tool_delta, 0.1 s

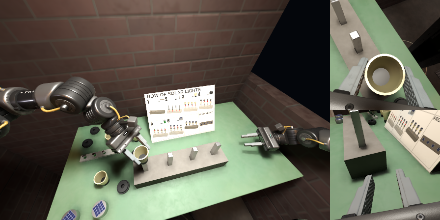R 424 560 328, -94 32 7, 3 -15 99, 35. L -85 427 195, 56 77 -31, -48 0 -88, 54. Base. Camera 663, 0 71 70, 100 0 0

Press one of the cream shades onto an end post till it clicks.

R500500500 L497500503500500500490
